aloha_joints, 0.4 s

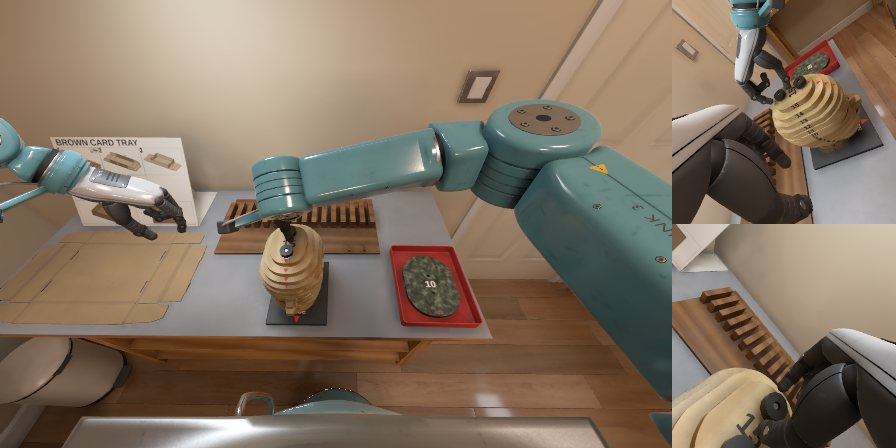R joints 99 -1 -99 97 55 -79 92, 446 105 242, 1 0 -100, 98 21 1, 21, tips 14 22 124, 15 72 125, 6 43 73. L joints 75 81 -64 111 115 -69 -45, 399 324 292, 0 0 -100, -34 94 0, 21, tips 15 -22 124, 15 -72 126, 6 -44 74. Torso joints 367. Base. Head 0 49. Camera 127 0 621, 66 0 -75, 0 -100 0
[1.310, 1.420, -1.123, 1.930, 2.004, -1.211, -0.779, 0.22, 0.015, -0.022, 0.124, 0.015, -0.072, 0.126, 0.006, -0.044, 0.074, 1.721, -0.013, -1.732, 1.688, 0.956, -1.379, 1.602, 0.22, 0.014, 0.022, 0.124, 0.015, 0.072, 0.125, 0.006, 0.043, 0.073, 0.367, 0.000, 0.000, 0.000, 0.000, 0.850]

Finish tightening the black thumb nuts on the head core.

[1.313, 1.420, -1.121, 1.930, 2.005, -1.214, -0.778, 0.22, 0.016, -0.022, 0.124, 0.015, -0.072, 0.126, 0.006, -0.044, 0.075, 1.749, 0.109, -1.697, 1.782, 1.020, -1.167, 1.244, 0.22, 0.015, 0.021, 0.124, 0.014, 0.071, 0.125, 0.006, 0.044, 0.073, 0.366, 0.000, 0.000, 0.000, 0.000, 0.850]
